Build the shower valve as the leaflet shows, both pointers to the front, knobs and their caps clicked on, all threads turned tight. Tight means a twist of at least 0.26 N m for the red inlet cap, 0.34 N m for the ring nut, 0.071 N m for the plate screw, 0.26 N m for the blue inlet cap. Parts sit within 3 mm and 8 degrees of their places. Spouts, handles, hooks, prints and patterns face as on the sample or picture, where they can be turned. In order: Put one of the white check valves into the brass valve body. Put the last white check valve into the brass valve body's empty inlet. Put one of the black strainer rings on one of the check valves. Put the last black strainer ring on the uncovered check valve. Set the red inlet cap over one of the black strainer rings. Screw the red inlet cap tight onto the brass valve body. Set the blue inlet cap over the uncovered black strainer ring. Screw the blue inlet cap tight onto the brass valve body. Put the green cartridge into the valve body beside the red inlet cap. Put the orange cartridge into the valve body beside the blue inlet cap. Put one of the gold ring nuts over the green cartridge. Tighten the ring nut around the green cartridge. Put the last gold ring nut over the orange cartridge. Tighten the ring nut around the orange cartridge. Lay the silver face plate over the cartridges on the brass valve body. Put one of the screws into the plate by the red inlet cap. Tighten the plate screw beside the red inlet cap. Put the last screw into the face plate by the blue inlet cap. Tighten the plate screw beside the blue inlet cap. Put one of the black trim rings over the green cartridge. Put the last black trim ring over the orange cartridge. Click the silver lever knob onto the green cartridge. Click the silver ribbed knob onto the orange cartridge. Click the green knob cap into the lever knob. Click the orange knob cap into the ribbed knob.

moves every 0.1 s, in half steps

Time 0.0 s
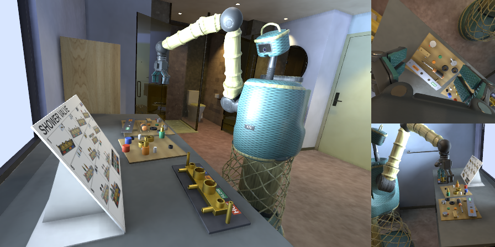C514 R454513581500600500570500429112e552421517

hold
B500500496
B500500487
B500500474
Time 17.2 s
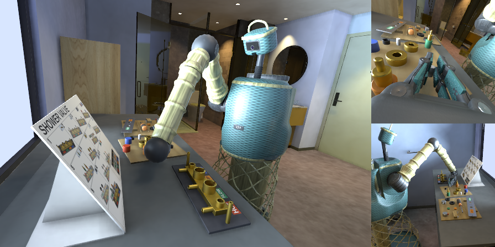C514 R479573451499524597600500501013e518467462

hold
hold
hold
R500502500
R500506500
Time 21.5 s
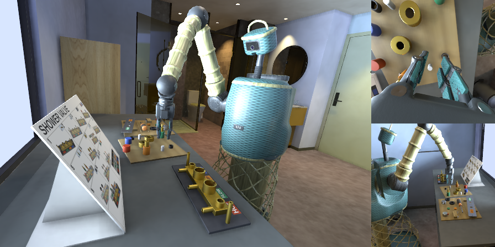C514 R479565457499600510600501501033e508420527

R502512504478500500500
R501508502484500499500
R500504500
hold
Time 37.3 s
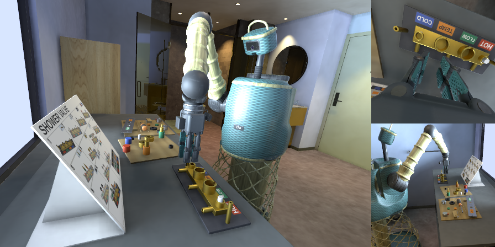C514 R504558394501600499536499407030e511435495

R426488609503514501500e469462582
R427490606502514499500e469466584
R427490606502514499500e472470585
R426488609501514502500e475472586
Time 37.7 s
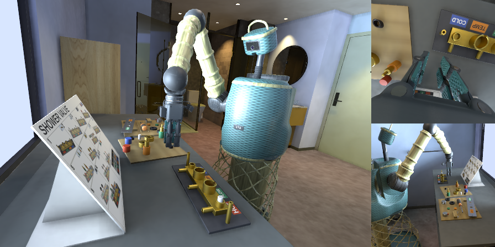C514 R488556418501600499526499403030e503428514

R428488608501514502500e477476585
R426488609503516501500e477480586
R427488606503514501500
R427488606503514501500
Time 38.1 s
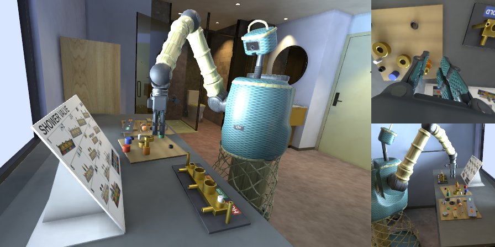C514 R472554442500600499515499401030e498423534

R427488606503514501500e484490586
R425490607503514501500e481494589
R425496607500514500500
R426506605500514500497
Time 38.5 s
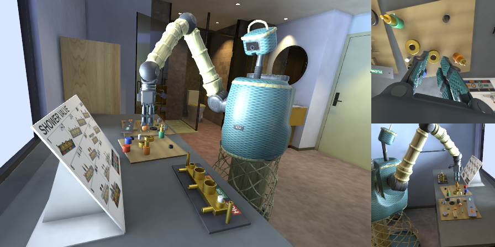C514 R456552466501600499505499400030e494422554

R438528592503514501500
R449550574503514501500e476512520
R465562548503514501500e473516495
R481562525503514501500e481514474
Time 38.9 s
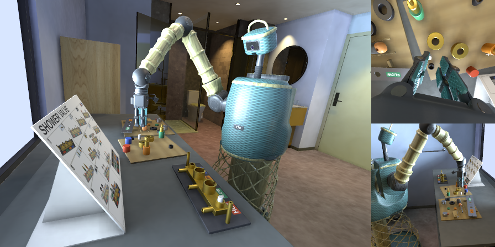C514 R445562482501600499494499400027e488424561

R494548510502512504500e490510469
R499530503501508502500e495504476
R499512503501504502500e498502486
Re500500496
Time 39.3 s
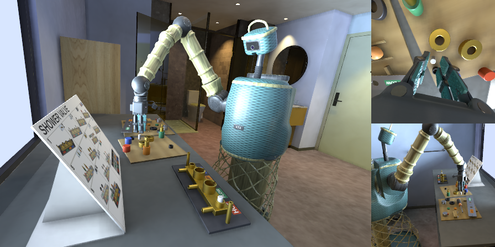C514 R443569484500600500487500401027e487426556

R502500499
R502500499500500500500
hold
hold
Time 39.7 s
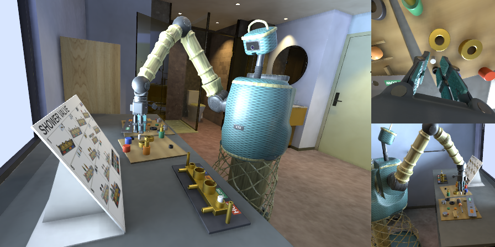C514 R443570484500600500487500401027e487426556

R497508499
R496518500
R498524501
R500524500
